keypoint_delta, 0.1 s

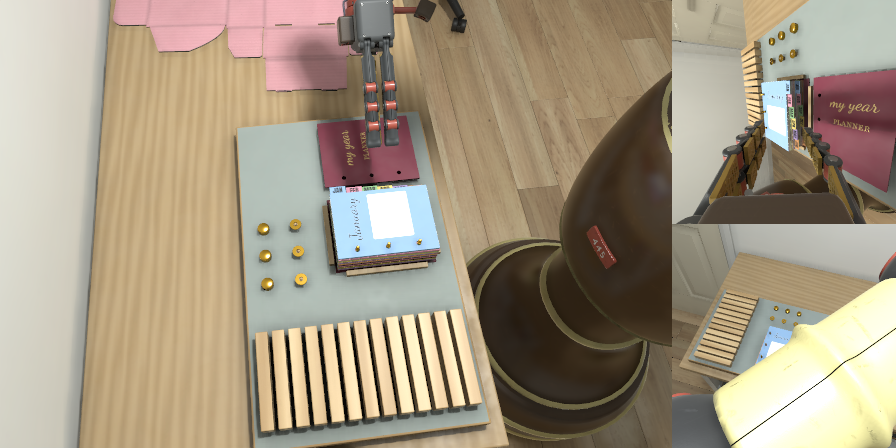R 72 665 462, 9 58 -81, -7 81 58, 55. Base. Camera 1555, 1 91 42, 100 -1 0

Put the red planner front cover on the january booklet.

R498486495504510488494549563
